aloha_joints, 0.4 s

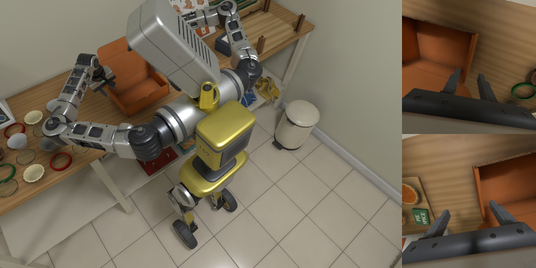R joints 103 33 -112 92 96 -72 58, 500 -150 118, 10 0 -99, 1 100 0, 91. L joints 80 39 -77 92 84 -84 50, 508 142 136, 12 -20 -97, 3 98 -19, 40. Torso joints 452. Base. Camera -356 372 1007, 40 -37 -84, -66 -75 2
[1.390, 0.682, -1.335, 1.606, 1.464, -1.467, 0.879, 0.37, 1.804, 0.575, -1.962, 1.608, 1.674, -1.251, 1.008, 0.83, 0.452, 0.000, 0.000, 0.000]

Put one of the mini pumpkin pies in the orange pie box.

[1.349, 0.826, -1.108, 1.524, 1.830, -1.455, 0.171, 0.37, 1.880, 0.914, -2.029, 1.788, 1.628, -1.249, 0.849, 0.82, 0.450, 0.000, 0.000, 0.000]
